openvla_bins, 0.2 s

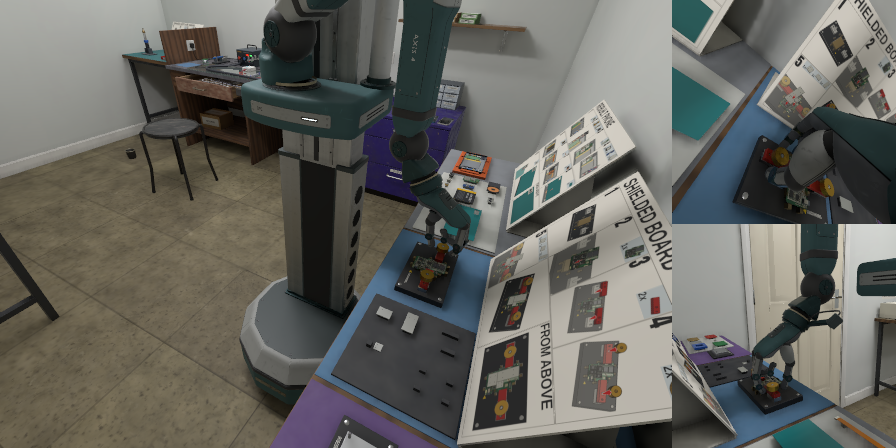R 233 50 704, -3 82 57, 77 39 -51, 20, tips 15 23 124, 15 71 125, 6 44 74. Base. Camera 483, 4 -81 -58

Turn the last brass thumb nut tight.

128 127 127 128 128 128 52 128 128 128 128 128 128 128 128 128 128 128 128
